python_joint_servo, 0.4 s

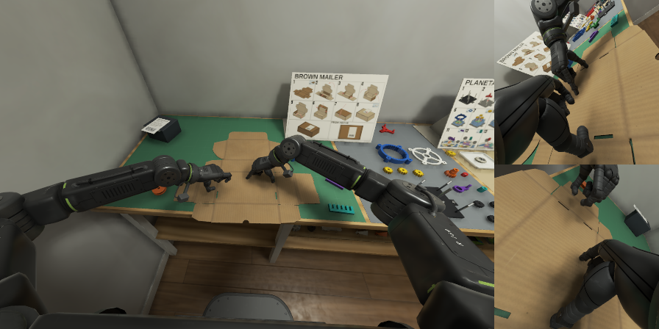R joints 63 30 -73 84 87 -59 -36, 530 -33 10, 0 -1 -100, 16 99 -1, 63, tips 13 -12 102, 13 90 103, 5 37 63, -8 34 56, -17 33 50. L joints 63 59 -82 115 78 -30 -11, 473 109 40, 14 -22 -97, -46 85 -26, 24, tips 13 -14 90, 13 -64 91, 5 -36 62, -8 -34 55, -18 -33 50. Torso joints 656. Base. Head 2 47. Camera 128 2 526, 68 2 -73, 4 -100 0
right.servo_j([1.098, 0.518, -1.272, 1.468, 1.516, -1.034, -0.625])
right.gripper.move(0.063)
right.move_thumb(0.013, -0.012, 0.102)
right.move_index(0.013, 0.090, 0.103)
right.move_middle(0.005, 0.037, 0.063)
right.move_ring(-0.008, 0.034, 0.056)
right.move_little(-0.017, 0.033, 0.050)
left.servo_j([1.098, 1.033, -1.438, 2.003, 1.362, -0.519, -0.184])
left.gripper.move(0.024)
left.move_thumb(0.013, -0.014, 0.090)
left.move_index(0.013, -0.064, 0.091)
left.move_middle(0.005, -0.036, 0.062)
left.move_ring(-0.008, -0.034, 0.055)
left.move_little(-0.018, -0.033, 0.050)
torso.move(0.656)
base.move(0.000, 0.000, 0.000)
head.move(0.036, 0.822)

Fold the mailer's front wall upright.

right.servo_j([1.083, 0.505, -1.285, 1.441, 1.505, -1.025, -0.635])
right.gripper.move(0.048)
right.move_thumb(0.013, -0.006, 0.103)
right.move_index(0.014, 0.084, 0.105)
right.move_little(-0.018, 0.033, 0.050)
left.servo_j([0.703, 0.959, -1.272, 2.400, 0.374, -0.776, 0.690])
left.gripper.move(0.025)
left.move_thumb(0.013, -0.013, 0.091)
left.move_index(0.013, -0.065, 0.091)
left.move_ring(-0.008, -0.033, 0.056)
left.move_little(-0.017, -0.033, 0.050)
torso.move(0.655)
